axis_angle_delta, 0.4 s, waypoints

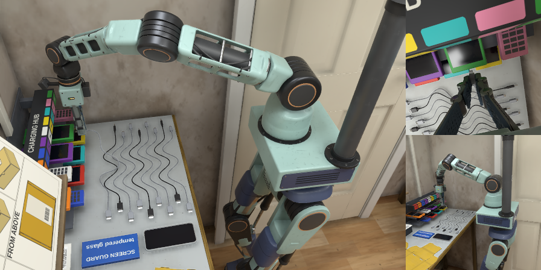R 620 -223 114, 0 0 -100, 4 -100 0, 11. Base. Camera 416 746 929, -15 -73 -67, -98 17 3

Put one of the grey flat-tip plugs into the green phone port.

position: 0.7 0.0 0.2; rotation: 0.20 -0.97 -0.13 0.2; gripper: 0.0
base: 0.0 0.0 0.0
